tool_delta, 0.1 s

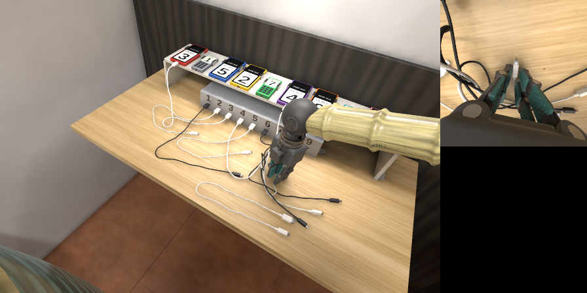R 213 605 454, 0 100 0, 54 0 -84, 17. Camera 1427, 4 73 68, 100 -6 0

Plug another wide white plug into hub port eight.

R500500480500500500500
